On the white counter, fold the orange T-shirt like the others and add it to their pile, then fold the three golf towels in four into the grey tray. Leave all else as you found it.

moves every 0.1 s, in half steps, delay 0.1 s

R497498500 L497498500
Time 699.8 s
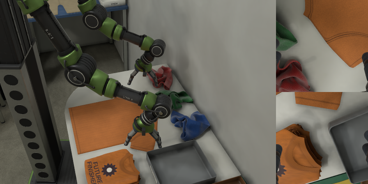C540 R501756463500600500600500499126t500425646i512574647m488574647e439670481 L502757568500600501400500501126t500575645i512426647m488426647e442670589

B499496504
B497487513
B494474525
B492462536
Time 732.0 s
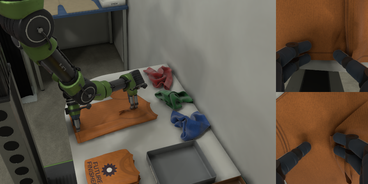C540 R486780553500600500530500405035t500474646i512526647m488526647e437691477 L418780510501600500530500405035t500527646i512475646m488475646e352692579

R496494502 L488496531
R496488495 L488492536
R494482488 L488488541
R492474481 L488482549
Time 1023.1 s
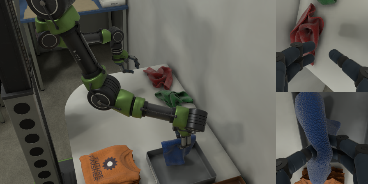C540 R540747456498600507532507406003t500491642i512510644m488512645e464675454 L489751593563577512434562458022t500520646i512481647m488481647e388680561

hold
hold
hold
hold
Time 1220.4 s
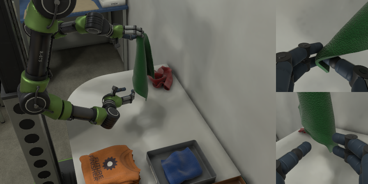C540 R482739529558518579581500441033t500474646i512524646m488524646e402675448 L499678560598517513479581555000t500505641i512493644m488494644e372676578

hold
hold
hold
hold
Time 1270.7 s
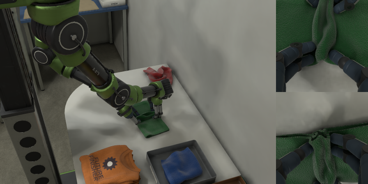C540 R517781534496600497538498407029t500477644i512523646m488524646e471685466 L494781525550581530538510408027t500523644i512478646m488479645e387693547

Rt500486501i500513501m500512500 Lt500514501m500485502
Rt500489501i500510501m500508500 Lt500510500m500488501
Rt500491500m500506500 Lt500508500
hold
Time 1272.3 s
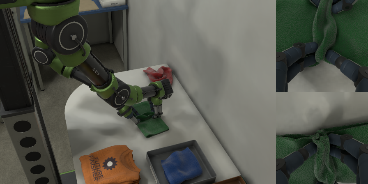C540 R517781534496600497538498407015t500486643i512517645m488518646e471685466 L494781525550581530538510408013t500515643i512486645m488484644e387693547

Rt500485502i500512501m500511501 Lt500514502i500486501m500487502
Rt500486502i500512501m500511501 Lt500513502i500488501m500487502
Rt500488501i500510501m500509500 Lt500511502m500488503
Rt500491501i500508501m500507500 Lt500508501m500490502
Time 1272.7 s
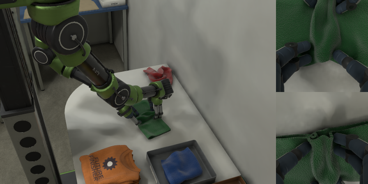C540 R517781534496600497538499407037t500473645i512526646m488527646e471685466 L494781524550581530538510408037t500528645i512473646m488475645e387693547

Rt500493501i500506501 Lt500506501m500492502
Rt500501501i500500501m500499501 Lt500502500m500497501
Rt500511498i500492499m500491499 Lt500489498i500507499m500508499
Rt500524492i500482495m500481495 Lt500477493i500516496m500519496
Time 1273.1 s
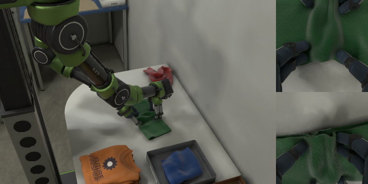C540 R517781534496600497538499407045t500468645i512530646m488530647e471685466 L494781524550581530538510408044t500531645i512471646m488469647e387693547

Rt500533486i500474491m500474491 Lt500468486i500524492m500527491
Rt500523491i500480494m500481494 Lt500477490i500519494m500522493
Rt500509498i500490498m500490498 Lt500492498i500509498m500511498
Rt500503501i500495501m500495501 Lt500499502i500503501m500504501
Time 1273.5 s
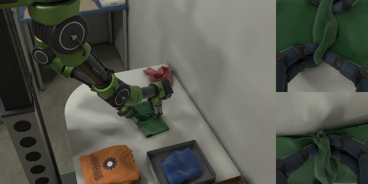C540 R517782534496600496538498407009t500488639i512515642m488515643e471685466 L494782525550581530538510408006t500509639i512487642m488486642e387693547

Rt500499502i500498501m500499501 Lt500502504i500500502m500501502
Rt500499502i500499501m500499501 Lt500503503i500500501
Rt500497502i500501501m500501501 Lt500504502i500498501m500498501
Rt500493502i500505501m500505501 Lt500508502i500494501m500494502
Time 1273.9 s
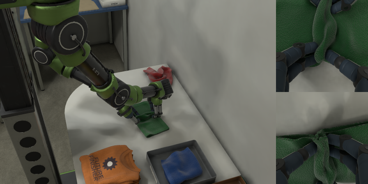C540 R517781534496600497538498407013t500486642i512515645m488516645e471685466 L494781525550581530538510408010t500513643i512485645m488486644e387693547

Rt500490503i500508502m500507501 Lt500511502i500491501m500491502
Rt500490503i500508502m500508502 Lt500510502i500493501m500490502
Rt500491502i500508502m500507501 Lt500508502m500489503
Rt500498501i500503501m500502501 Lt500503501m500495502
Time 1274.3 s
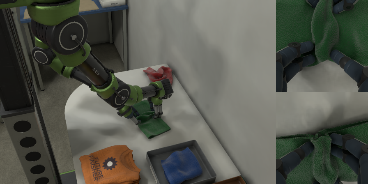C540 R517781534496600497538499407026t500478645i512521646m488522646e471685466 L494781524550581530538510408027t500523645i512478646m488481645e387693547

Rt500505499i500497500m500496499 Lt500494498i500505499m500503500
Rt500512497i500491498m500490498 Lt500484495i500511497m500511498
Rt500519493i500486496m500485495 Lt500477491i500517495m500517495
Rt500520491i500484494m500483494 Lt500479491i500517494m500519494
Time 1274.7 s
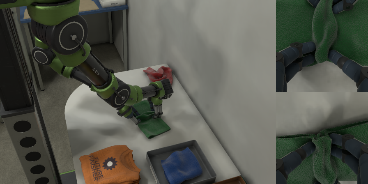C540 R517781534496600497538499407017t500484643i512517645m488518645e471685466 L494781525550581530538510408014t500514642i512484644m488483645e387693547

Rt500517492i500485495m500485495 Lt500485493i500514495m500515495
Rt500517492i500485495m500486495 Lt500485493i500514495m500515495
Rt500521489i500482493m500482493 L497502498t500483492i500514495m500516494
Rt500522488i500481492m500482492 Lt500481490i500516493m500518493
Rt500523488m500482492 Lt500479489i500518493m500519492
Rm500482492 Lt500479488i500518492
Ri500481492 Li500518492m500519492
Lt500478488
Rm500481492
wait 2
L498500499i500519492
R498500499t500523487
R498496499 L498496499
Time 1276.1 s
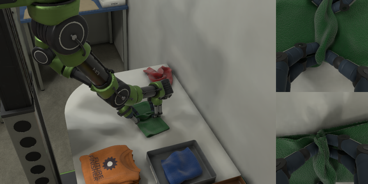C540 R517781534496600496538498407007t500488642i512512644m488512644e471685466 L494781525550581530538510408005t500510642i512488644m488488644e387693547

R498494499 L498494499m500520491
R498490499 L497490498
R498486499 L497486498
R498482499 L497482498
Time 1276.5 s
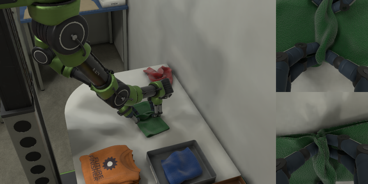C540 R517780534496600496538498407007t500488642i512512644m488512644e471685466 L494780525550581530539510408005t500511642i512488644m488489644e386693547

R500478497 L498478499t500477487
R500474497 L500474497
R500472497 L498474499
R498472499 L498472499
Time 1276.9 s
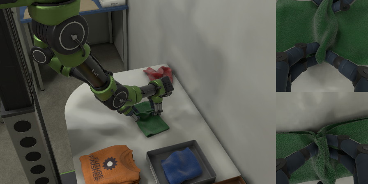C540 R517778534496600496538498407007t500488642i512512644m488512644e469686464 L494777525550581530539510408005t500511642i512488644m488489644e385693548

R498470499 L498470499
R500468497 L501468498
R501468498 L500468497
R500466497500502500500 L500466497500502500500
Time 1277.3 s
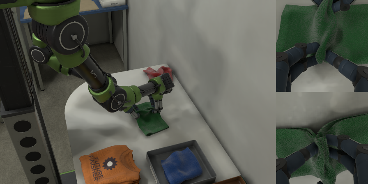C540 R517772534496600497538498407007t500488642i512512644m488512644e467687463 L494772525550581530538510408005t500511642i512488644m488489644e383692549

R500466497 L500466497
R500464497 L500464500
R500464497 L498464499
R502464497500502500500 L501464498501502498500
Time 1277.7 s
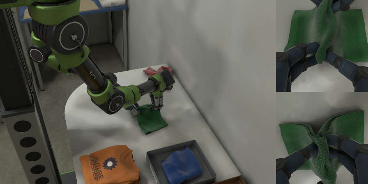C540 R517767534496600497537498407007t500488642i512512644m488512644e466688461 L494766525550582529538510408005t500511642i512488644m488489644e382692549

R504464495500504500500 L501464498501504498500
R505464494502506501500 L502462497500506500500
R506462489502510501500 L504462495500510500500
R508460486502512501500 L505462494502512501500
